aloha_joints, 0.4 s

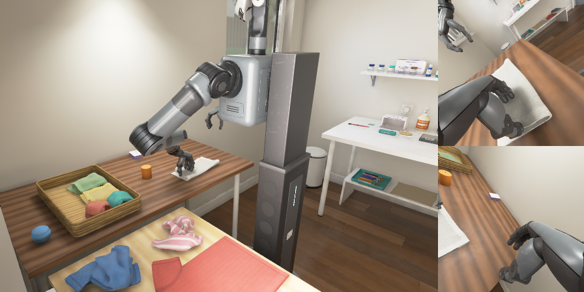R joints 5 75 -35 130 39 -45 35, 476 -237 907, -1 0 -100, 91 42 0, 50, tips 16 14 124, 27 80 125, 6 80 125, -16 80 121. L joints 18 53 -60 115 61 -43 -33, 385 82 762, 0 0 -100, -10 99 0, 54, tips 17 -11 123, 27 -82 125, 6 -82 125, -16 -82 121. Torso joints 712. Base. Camera -560 910 1378, 61 -70 -36, -75 -66 2
[0.312, 0.921, -1.044, 2.004, 1.062, -0.756, -0.581, 0.56, 0.017, -0.011, 0.123, 0.027, -0.082, 0.125, 0.006, -0.082, 0.125, -0.016, -0.082, 0.121, 0.084, 1.316, -0.608, 2.265, 0.675, -0.792, 0.616, 0.52, 0.016, 0.014, 0.124, 0.027, 0.080, 0.125, 0.006, 0.080, 0.125, -0.016, 0.080, 0.121, 0.712, 0.000, 0.000, 0.000]

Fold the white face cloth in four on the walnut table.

[0.310, 0.920, -1.046, 1.998, 1.063, -0.753, -0.586, 0.49, 0.018, -0.018, 0.123, 0.027, -0.078, 0.124, 0.006, -0.080, 0.124, -0.015, -0.076, 0.121, 0.084, 1.316, -0.608, 2.265, 0.675, -0.792, 0.616, 0.52, 0.017, 0.014, 0.124, 0.026, 0.080, 0.125, 0.006, 0.079, 0.125, -0.015, 0.080, 0.121, 0.712, 0.000, 0.000, 0.000]
